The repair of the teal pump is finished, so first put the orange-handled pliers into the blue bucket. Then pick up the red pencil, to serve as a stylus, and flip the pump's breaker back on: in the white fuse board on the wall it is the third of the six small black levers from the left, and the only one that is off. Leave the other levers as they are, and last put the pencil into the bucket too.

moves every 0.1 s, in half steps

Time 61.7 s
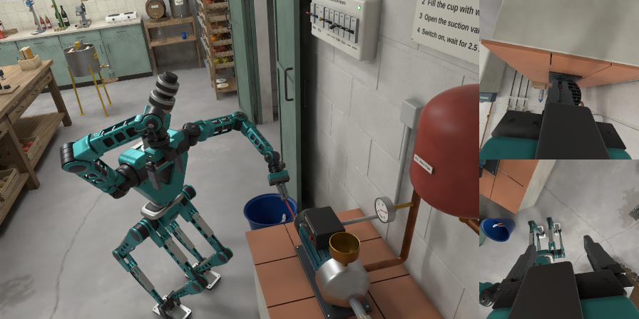C532 R427661489500600500444500417094e358632489 L528764579519563425598497522006e479704677

L514406540510492481500
L519404535514490477500
L523402532515488472500
L525402532514488470500
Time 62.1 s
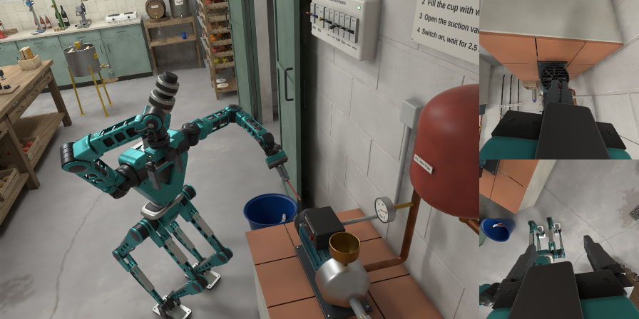C532 R427661489500600500444500417094e358632489 L533740588538565434592474528006e473696685

L527402533516488470500
L527402533516488470500
L525400532516486470500
L523400532516486470500
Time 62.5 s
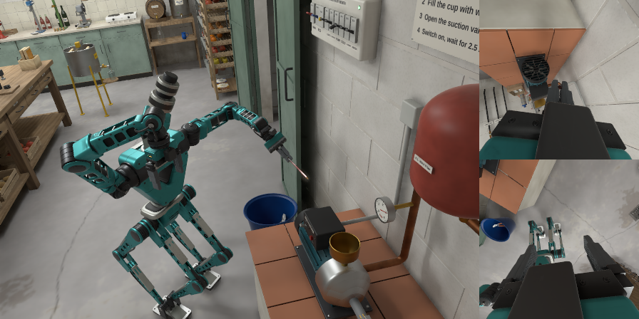C532 R427661489500600500444500417094e358632489 L538717595559561448581450532006e470693688

L523400532516488470500
L521400534516488470500
L518400535516488470500
L513398534516488468500
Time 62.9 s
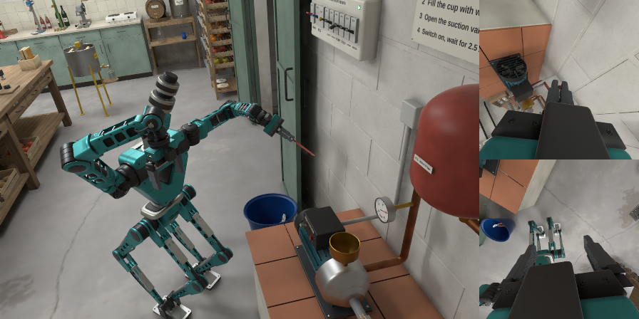C532 R427661489500600500444500417094e358632489 L542695603576552461564429531006e470691687

L511398534516486470500
L510398537516486470500
L506398538514488470500
L504396540514488470500
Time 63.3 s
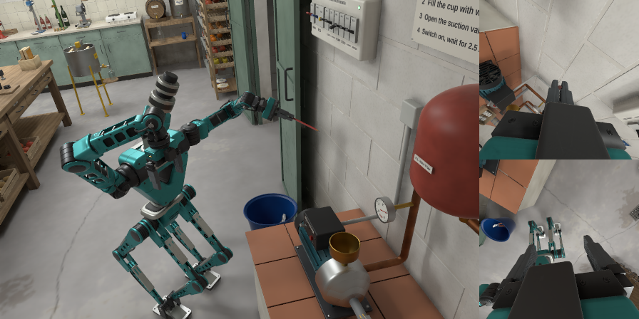C532 R427661489500600500444500417094e358632489 L544672612590536475543414527006e473690685

L502396540516486468500e511488485
L498396539516486468500e510484488
L496396540516486470500
L494396540516486470500
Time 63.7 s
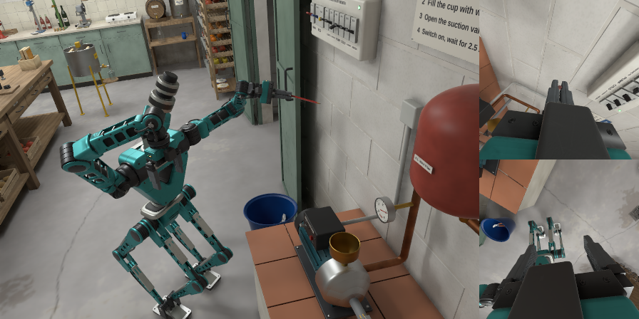C532 R427661489500600500444500417094e358632489 L543648621598517488519403518006e475687682

L490396541516488470500
L488394541516488470500
L488394541516486468500
L488396541516486468500
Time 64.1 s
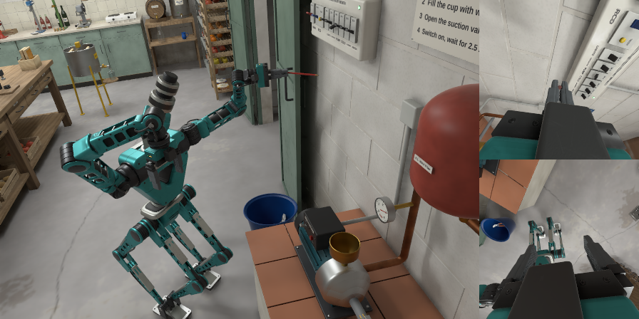C532 R427661489500600500444500417094e358632489 L541625630600495499495400506006e478684678

L486396540514488470500
L486400540514488470500
L487408535515488472500e502478491
L491432526510492480500
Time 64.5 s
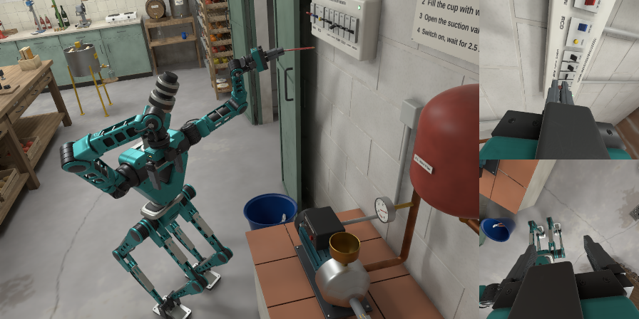C532 R427661489500600500444500417094e358632489 L538604638596474506475403493006e480680675

L493456516505496487500
L498478509503496493500
L498492502501498496500
L500498500
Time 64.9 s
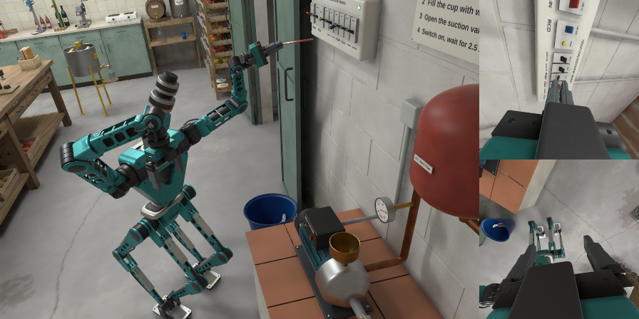C532 R427661489500600500444500417094e358632489 L537599640595469507470405491006e480679675

hold
hold
hold
L519496502
L540492504
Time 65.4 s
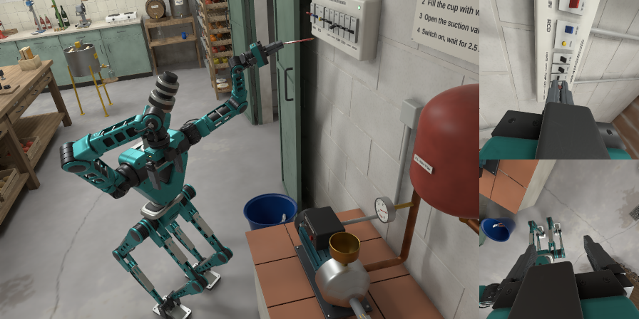C532 R427661489500600500444500417094e358632489 L539599640595469507470405491006e481679674

L556488505
L560486506
L555490507
L544494507
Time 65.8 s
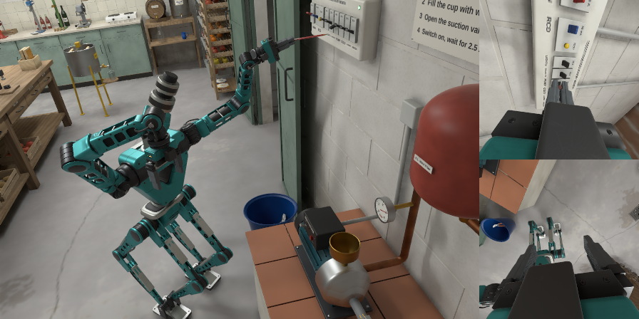C532 R427661489500600500444500417094e358632489 L551596642595469507470405491006e483677670

L530488506
L519482504
L509478502
L502476500
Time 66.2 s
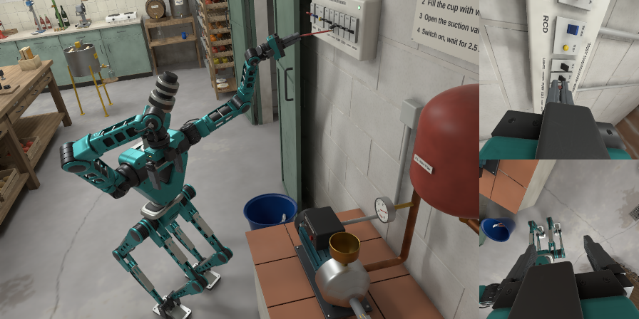C532 R427661489500600500444500417094e358632489 L556594643595469507470405491006e485675667

L498476500
L496476501
L498486500
hold
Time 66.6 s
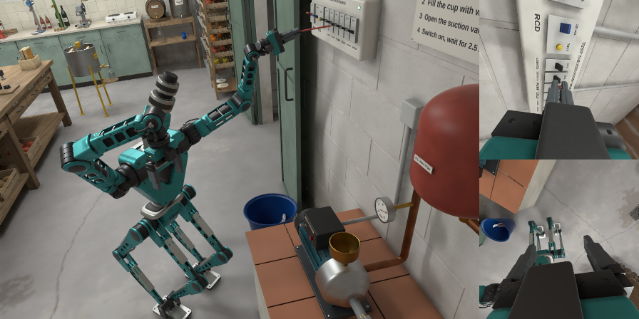C532 R427661489500600500444500417094e358632489 L556588643595469507470405491006e485672664

hold
hold
L481508496
L458518492
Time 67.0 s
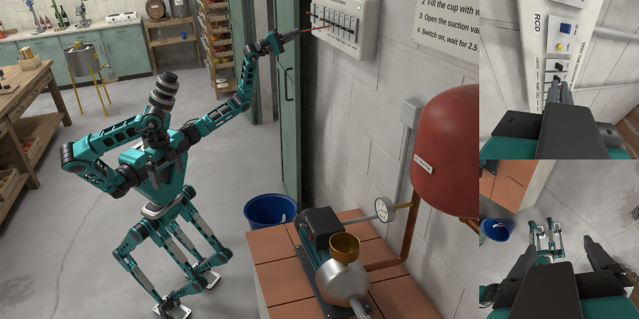C532 R427661489500600500444500417094e358632489 L554589642595469507470405491006e485673665

L437530493500500502500
L431546492503500505500
L447572499506502511500
L469594508508502517500
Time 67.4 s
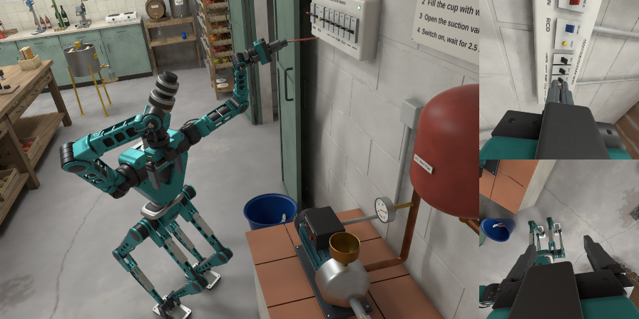C532 R427661488500600500444500417094e358632489 L541600641596472506473404489006e481679674

L489606517510502520500
L500610518513502522500
L502612520511502524500
L502612520511502524500
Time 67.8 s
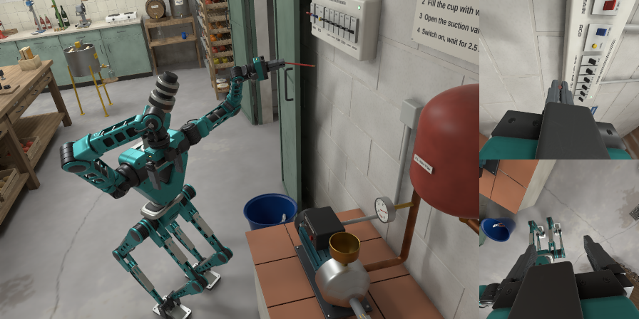C532 R427661489500600500444500417094e358632489 L539624645599488503488402481006e469688688

L502610520513502522500
L502610520511502522500e437520542
L502610520511502522500e442518535
L500610520513502522500e439514529
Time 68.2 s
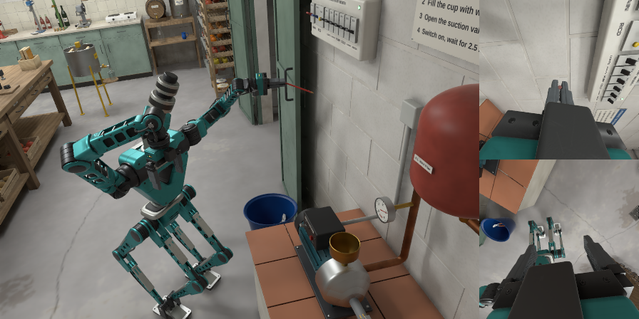C532 R427661489500600500444500417094e358632489 L540649649600504501504404472006e454693697

Re500498500 L500610518513502522500e442512524
L500610518511502524500e447508519
L498612519511502524500e450502514
L496612519513502524500e452504514
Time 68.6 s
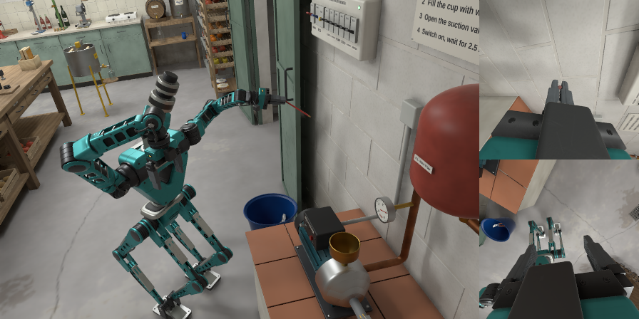C532 R427661489500600500444500417094e358632489 L539674653598521501520409464006e442694702

L496610519513502524500e463500508
L494612520513502524500e468498505
L492610520514500526500
L491610518514502526500
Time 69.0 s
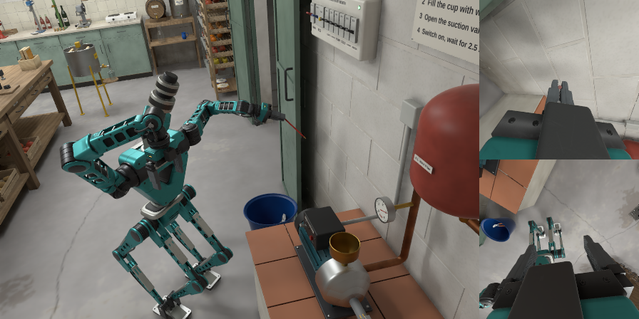C532 R427661489500600500444500417094e358632489 L538699658592539503536419454006e434694704

L491610516514502526500
L490612519514502526500e498490500
L490612519514502528500e508494498
L487612517516502527500e516490497
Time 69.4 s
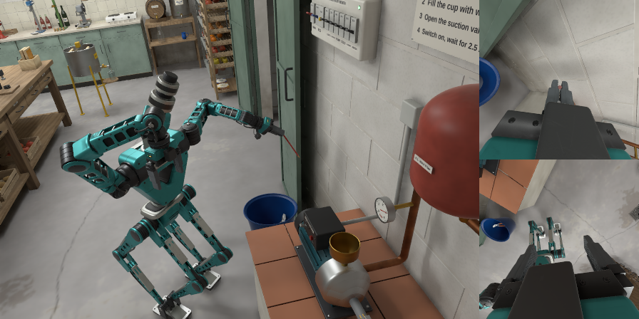C532 R427661489500600500444500417094e358632489 L536724662583556507550433446006e433691704

L485612515516502527500e524490495
L483610516514502528500e527490494
L481608516514502530500e537496490
L481610516516502529500
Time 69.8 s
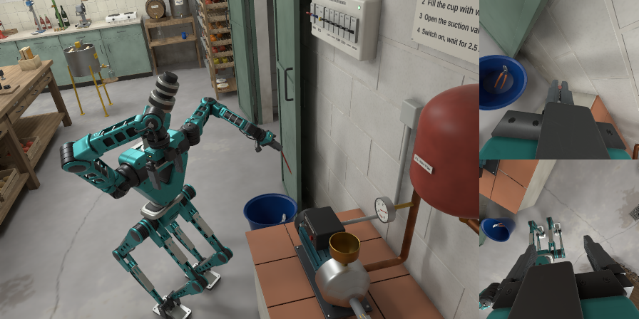C532 R427661489500600500444500417094e358632489 L532748665569571513562452438006e439690702

L480608514516502529500
L479608515516502529500
L477608515514502528500
L474606514514502526500
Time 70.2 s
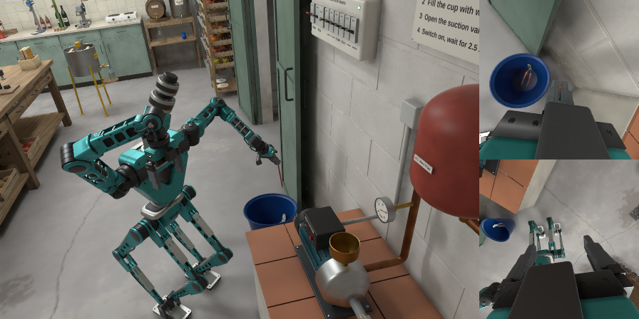C532 R427661489500600500444500417094e358632489 L528773669552583521569474432006e451690699

L474604514513500524500
L474604514513500522500
L472604512510502520500
L470604512510502518500
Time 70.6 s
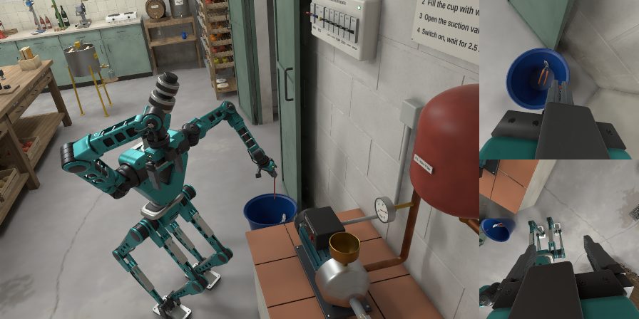C532 R427661489500600500444500417094e358632489 L522797672537588529571493430006e464695691

L469604510510500516500e556536454
L469602510507500515500e553542448
L469600508504502511500e546548446
L465600509504502509500
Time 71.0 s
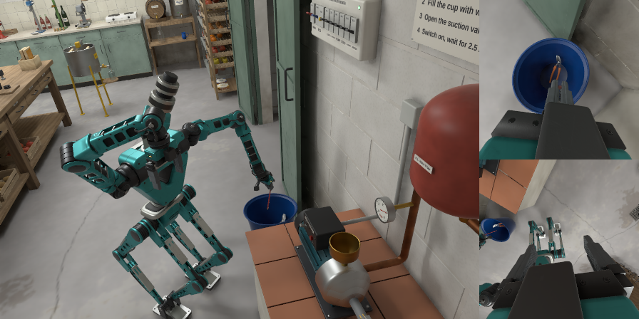C532 R427661489500600500444500417094e358632489 L516817674528590534571504430006e476705680

L463600508504500507500
L462600506503500505500e507576456
L460598506e495582458
L458598507e489582455
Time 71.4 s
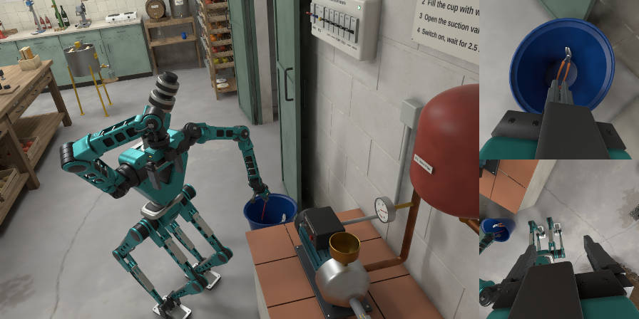C532 R427661489500600500444500417094e358632489 L508840675524590536571509430006e479722669

L460598506
L462596506
L462594506
L464586505
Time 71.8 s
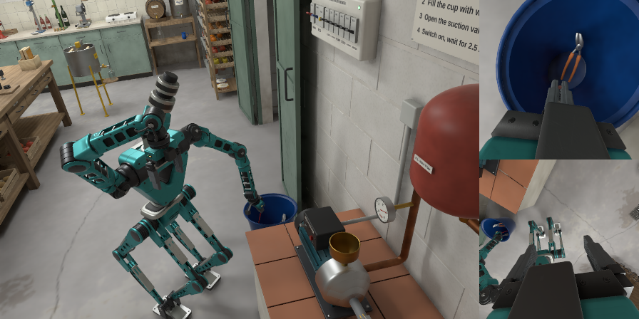C532 R427661489500600500444500417094e358632489 L498864677524590536571509430006e471742658

L472566504
L484544501
L494520501
L500506500
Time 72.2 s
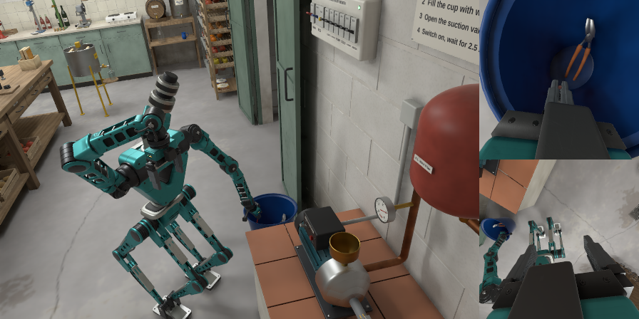C532 R427661489500600500444500417094e358632489 L493875677524590536571509430006e460755649

hold
hold
hold
hold
L500498502
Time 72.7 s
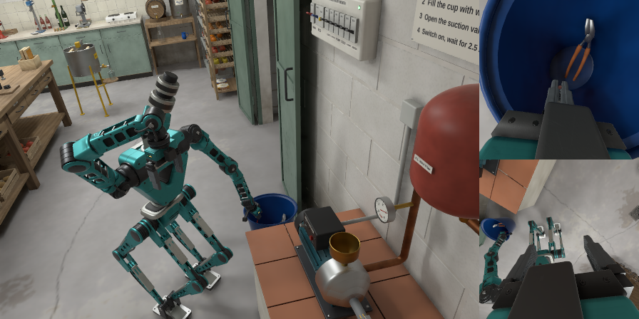C532 R427661489500600500444500417094e358632489 L493875678524590536570509430006e460755649

hold
hold
hold
L500500500500500500529
hold
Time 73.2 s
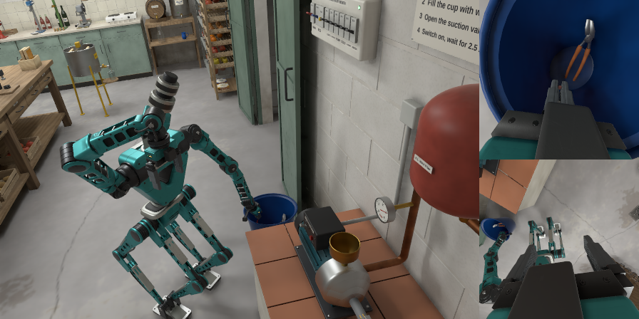C532 R427661489500600500444500417094e358632489 L493875678524590536571509430012e460755649

hold
hold
hold
hold
